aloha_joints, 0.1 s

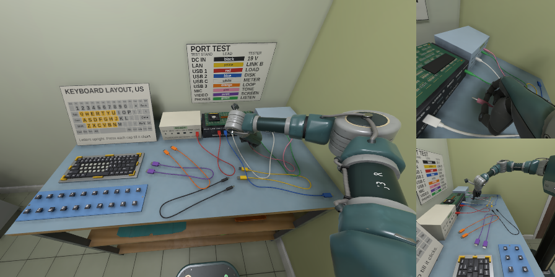R joints 92 39 -110 92 -121 94 -28, 603 -243 49, 26 1 -97, 0 -100 -1, 0, tips 18 36 106, 20 54 108, 7 45 63, -10 43 56, -22 42 51. Torso joints 658. Base. Head -4 45. Camera 135 -9 562, 70 -5 -71, -7 -100 0
[1.605, 0.687, -1.926, 1.613, -2.117, 1.641, -0.486, 0.00, 0.018, 0.036, 0.106, 0.020, 0.054, 0.108, 0.007, 0.045, 0.063, -0.010, 0.043, 0.056, -0.022, 0.042, 0.051, 0.658, 0.000, 0.000, 0.000, -0.070, 0.786]

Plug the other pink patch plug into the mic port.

[1.602, 0.674, -1.925, 1.587, -2.111, 1.642, -0.495, 0.00, 0.019, 0.043, 0.102, 0.021, 0.046, 0.103, 0.007, 0.045, 0.062, -0.010, 0.043, 0.056, -0.021, 0.042, 0.051, 0.658, 0.000, 0.000, 0.000, -0.070, 0.786]
